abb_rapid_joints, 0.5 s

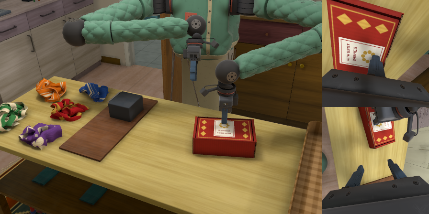R joints 88 29 -87 130 -120 96 6, 614 30 210, 50 3 -87, 86 4 50, 70. L joints 96 44 -107 111 -92 76 -20, 721 166 85, 1 0 -100, -100 -5 -1, 0. Torso joints 595. Base. Camera 1838 185 825, -83 -20 -52, -21 98 -4
T_ROB_R: MoveAbsJ [88.4,29.2,-87.2,130.3,-120.1,95.9,6.1], vmax, fine, tool0;
T_ROB_R: g_MoveTo 69.6;
T_ROB_L: MoveAbsJ [95.5,44.3,-106.5,111.1,-91.7,76.4,-20.5], vmax, fine, tool0;
T_ROB_L: g_MoveTo 0.0;
Set_torso [595.1];
Set_base [0.0,0.0,0.0];

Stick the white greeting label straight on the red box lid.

T_ROB_L: MoveAbsJ [95.9,44.5,-106.1,111.4,-90.8,77.1,-20.6], vmax, fine, tool0;
T_ROB_L: g_MoveTo 4.3;
